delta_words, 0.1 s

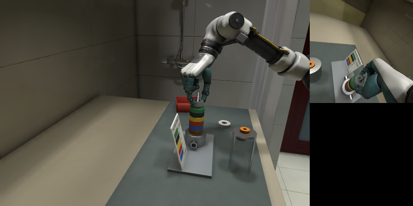R 128 241 642, 6 99 -9, -86 1 -50, 16, tips 15 25 124, 15 68 125, 7 44 64, -10 41 57, -22 41 52. Base. Camera 410, 0 37 93, 100 1 0

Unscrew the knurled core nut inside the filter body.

R up 3 away 1 tipnear 1 ccw 23 close 15t500510498i501489497m500501499r500500500l500500500 B500500500
